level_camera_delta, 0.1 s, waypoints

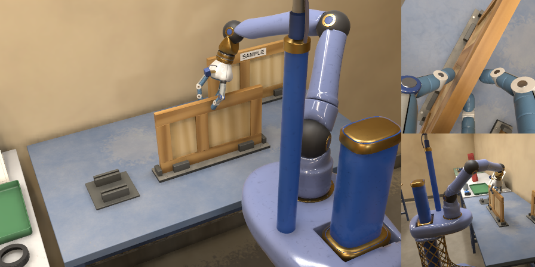R -10 870 1523, -35 92 -20, -44 3 90, 36, tips 0 -28 147, 21 13 146, -21 13 146. Base. Camera 1106, -3 55 84, 100 5 0

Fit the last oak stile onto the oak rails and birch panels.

R500491499499500500509t500496500i506503500m493503501 B500500500
